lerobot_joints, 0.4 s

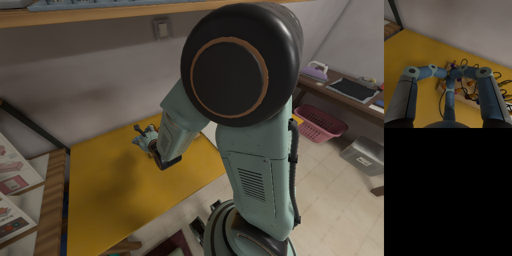R joints -23 11 142 20 -47 96, 480 148 228, 89 12 -44, 1 -97 -25, 4, tips 0 -11 132, 8 7 132, -4 8 131. Torso joints 266. Base. Head -34 49. Camera 38 166 713, 55 -37 -75, -56 -83 0
{"j1.pos": -22.9, "j2.pos": 11.3, "j3.pos": 141.9, "j4.pos": 20.4, "j5.pos": -46.9, "j6.pos": 95.7, "grip.pos": 3, "thumb_x.pos": 0.0, "thumb_y.pos": -10.7, "thumb_z.pos": 131.6, "index_x.pos": 8.2, "index_y.pos": 6.9, "index_z.pos": 131.6, "middle_x.pos": -4.1, "middle_y.pos": 7.7, "middle_z.pos": 131.4, "t1.pos": 266.4, "forward.pos": 0.0, "left.pos": 0.0, "turn_left.pos": 0.0, "pan.pos": -34.1, "tilt.pos": 48.8}

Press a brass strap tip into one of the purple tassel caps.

{"j1.pos": -16.3, "j2.pos": 31.7, "j3.pos": 134.5, "j4.pos": 21.4, "j5.pos": -75.3, "j6.pos": 82.3, "grip.pos": 0, "thumb_x.pos": 0.0, "thumb_y.pos": 1.2, "thumb_z.pos": 123.5, "index_x.pos": -6.0, "index_y.pos": -3.2, "index_z.pos": 118.9, "middle_x.pos": 7.0, "middle_y.pos": -4.0, "middle_z.pos": 118.9, "t1.pos": 266.4, "forward.pos": -0.1, "left.pos": 0.1, "turn_left.pos": 0.0, "pan.pos": -34.0, "tilt.pos": 48.8}
